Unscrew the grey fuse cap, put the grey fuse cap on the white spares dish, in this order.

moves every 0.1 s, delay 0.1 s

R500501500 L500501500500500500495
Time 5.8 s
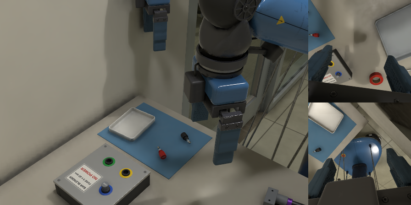C537 R499597444500600500477500597094e565561483 L522597355500600500523500403094e593562383

L493503501500502500500
L483506502500504500484
L471510502500507500500
L461514502500510500476
L456516503500512500500
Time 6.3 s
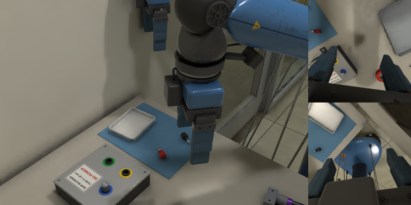C537 R499597444500600500477500597094e565561483 L513600356500600500515500401071e588561382

L456518503500513501485
L457520503500513501500
L459522503500514501489
L460525503500515501500
L463528503500515501500
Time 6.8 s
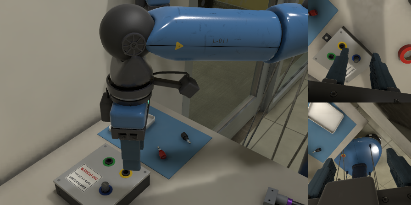C537 R499597444500600500477500597094e565561483 L487613357501600500486500401040e564551377

L470528502500513501500
L480526502500510501500
L490518501500506501500
hold
hold
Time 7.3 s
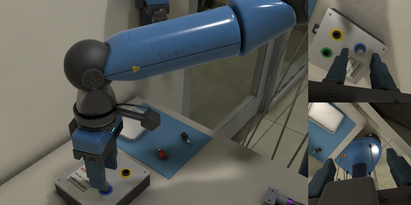C537 R499597444500600500477500597094e565561483 L477624358500600500471500404040e552543376

hold
hold
L500502500
L500503500
hold
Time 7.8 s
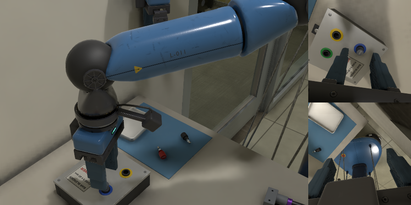C537 R499597444500600500477500597094e565561483 L477624358500600500471500404040e552543376

hold
L500501500500500500490
L500506500
L500511500500500500484
L500513500
L499513499
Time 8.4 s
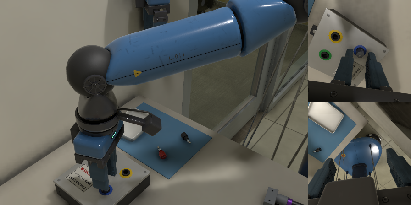C537 R499597444500600500477500597094e565561483 L477627358500600500471500404024e550542375

L500511500
L501507500
L501504500
hold
hold
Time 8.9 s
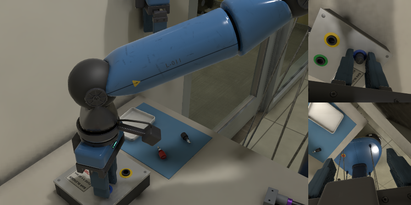C537 R499597444500600500477500597094e565561483 L477631358500600500471500404024e548540375

L500500500500500500476
hold
L500501500
hold
hold
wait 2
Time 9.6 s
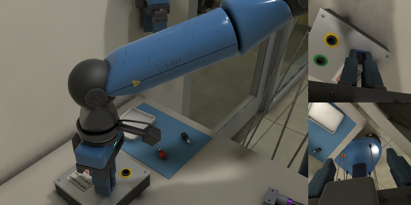C537 R499597444500600500477500597094e565561483 L477631358500600500471500404013e548540375

hold
L500500500500477500500
L500500500500454500500
L500500500500446500500
L500500500500446500500
L500500500500446500500
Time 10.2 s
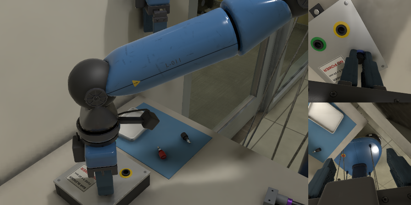C537 R499597444500600500477500597094e565561483 L477631358500600500536500407013e548540375

L500500500500446500500
L500500500500446500500
L500500500500446500500
L500500500500447500500
L500500500500447500500
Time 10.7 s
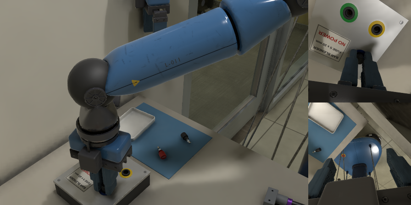C537 R499597444500600500477500597094e565561483 L477631358500600500596500474013e548540375

L500500500500446500500
L500500500500446500500
L501500500500446500500
L501500500500446500500
L501500500500446500500
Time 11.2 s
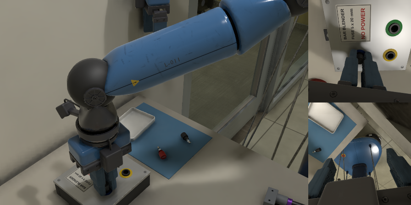C537 R499597444500600500477500597094e565561483 L477631358500600500572500569013e548540375

L501500500500450500510
L501500500500470500509
L501500500500490500500
hold
L500501500500504500500
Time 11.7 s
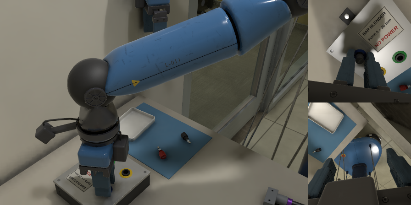C537 R499597444500600500477500597094e565561483 L477631358500600500511500599022e548540375

L500501500500523500500
L500501500500543500500
L500501500500552500500
L500500500500553500500
L500500500500553500500
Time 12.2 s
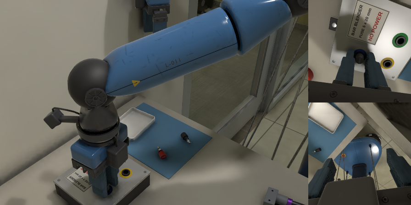C537 R499597444500600500477500597094e565561483 L477631358500600500562500579022e548540375

L500501500500553500500
L500501500500553500500
L501501500500554500500
L501501500500554500500
L500500500500553500500
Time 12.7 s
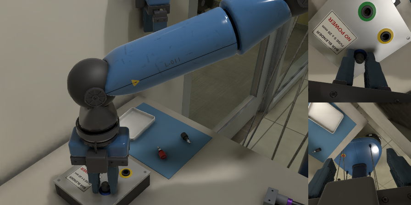C537 R499597444500600500477500597094e565561483 L477631358500600500599500488022e548540375

L500500500500553500500
L500501500500553500500
L500501501500553500500
L500500500500554500500
L501501500500554500500
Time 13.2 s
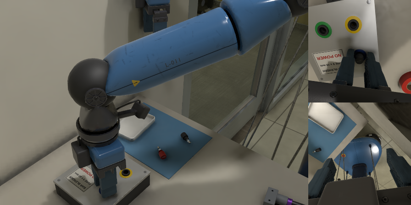C537 R499597444500600500477500597094e565561483 L477631358500600500541500409022e548540375

L500501500500553500500
L500500500500553500500
L500500500500553500500
L501501500500553500500
L500501500500553500500
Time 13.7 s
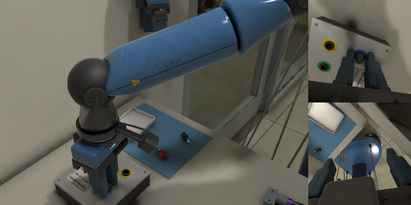C537 R499597444500600500477500597094e565561483 L477631358500600500443500418022e548540375

L500501500500553500500
L500500500500554500500
L500501500500554500500
L500501500500553501500
L500500500500553501500
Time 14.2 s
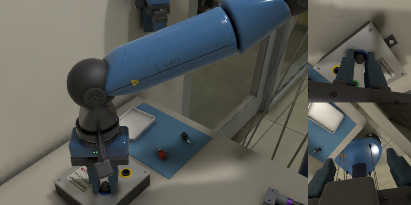C537 R499597444500600500477500597094e565561483 L477631358500600500400500507022e548539374

L501501500500549500500
L500501500500531500500
hold
hold
L500500501500500500478
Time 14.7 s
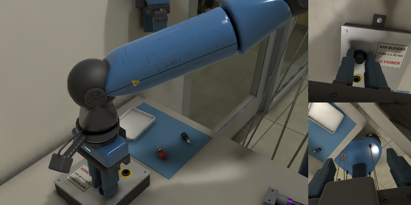C537 R499597444500600500477500597094e565561483 L477631358500600500427500569022e548539374

hold
L501501500
hold
hold
hold
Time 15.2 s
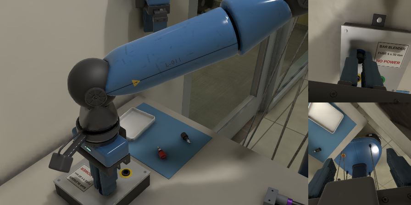C537 R499597444500600500477500597094e565561483 L477631358500600500427500569013e548540375

L500501500500496500500
L500501500500477500500
L500501500500457500500
L500501500500448500500
L500501500500447500500
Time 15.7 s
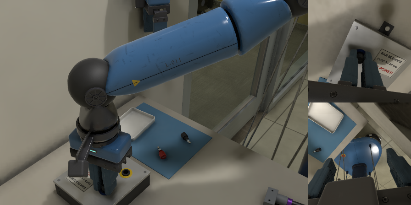C537 R499597444500600500477500597094e565561483 L477631358500600500405500530013e548540375

L500501500500447500500
L500501500500447500500
L500501500500446500500
L500501500500446500500
L500501500500447500500
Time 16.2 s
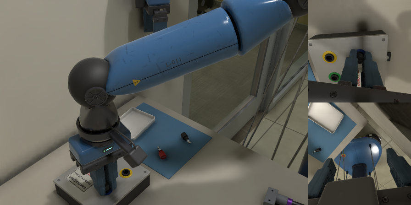C537 R499597444500600500477500597094e565561483 L477631358500600500425500434013e548540375

L500501500500447500500
L500501500500447500500
L500501500501447500500
L500501500501446500500
L500501500500446500500
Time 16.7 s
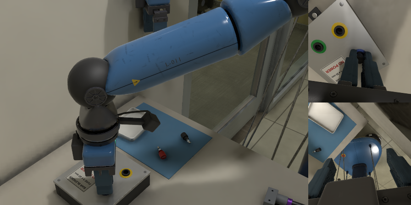C537 R499597444500600500477500597094e565561483 L477631358500600500518500402013e548540375

L500501500500447500500
L500501500500447500500
L500501500500446500500
L500501500500447500500
L500501500500447500500
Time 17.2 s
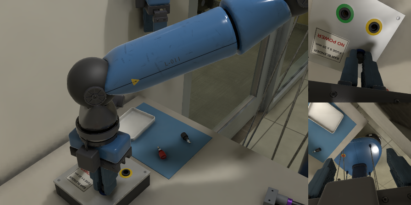C537 R499597444500600500477500597094e565561483 L477631358500600500597500475013e548539375

L500501500500447500500
L500501500500446500500
L500501500500446500500
L500501500500447500500
L500501500500447500500
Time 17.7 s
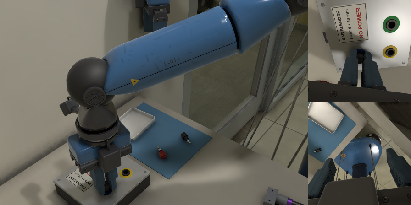C537 R499597444500600500477500597094e565561483 L477631358500600500578500562013e548539375

L500501500500447500500
L500501500500451500510
L500501500500469500509
hold
hold
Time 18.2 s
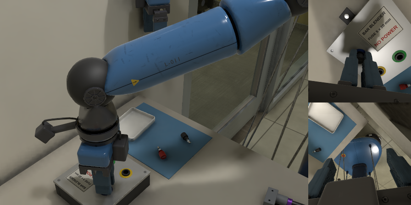C537 R499597444500600500477500597094e565561483 L477631358500600500511500599022e548539374

hold
hold
L501501500500523500500
L501501500500545500500
L500501500500552500500
L500500501500553501500
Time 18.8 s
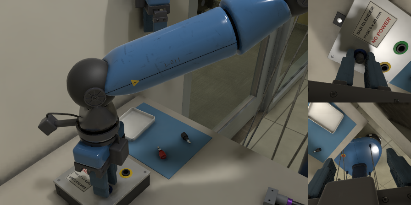C537 R499597444500600500477500597094e565561483 L477631358500600500544500590022e548539374

L500500500500554501500
L501501500500554500500
L500501500500553500500
L500501500500553500500
L500500500500553500500
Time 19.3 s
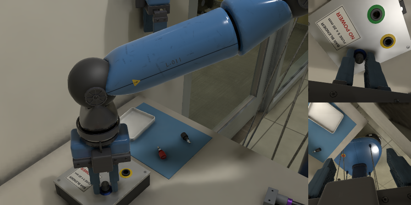C537 R499597444500600500477500597094e565561483 L477631358500600500600500508022e548540375

L500500500500553500500
L500501500500553500500
L500501500500553500500
L501501500500553500500
L501501500500554500500
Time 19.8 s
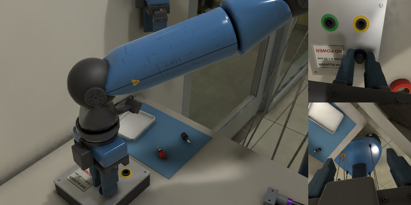C537 R499597444500600500477500597094e565561483 L477631358500600500559500419022e548540375

L500500500500554500500
L500500500500553500500
L500501500500553500500
L500501500500553500500
L500500500500553500500
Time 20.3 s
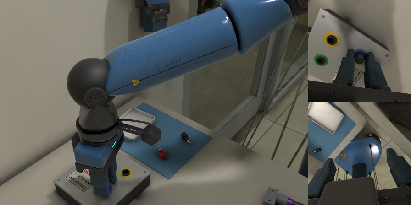C537 R499597444500600500477500597094e565561483 L477631358500600500461500408022e548540374

L500501500500553500500
L500501500500553501500
L500500500500554501500
L501501500500554500500
L501501501500553500500
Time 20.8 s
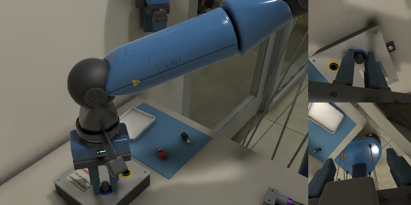C537 R499597444500600500477500597094e565561483 L477631358500600500401500486022e548540375

L500501501500553500500
L500501500500549500500
L500500500500531500500
hold
hold
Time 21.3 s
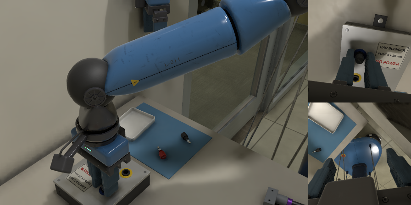C537 R499597444500600500477500597094e565561483 L477631358500600500427500568022e548539375

L500501500500500501478
hold
hold
hold
hold
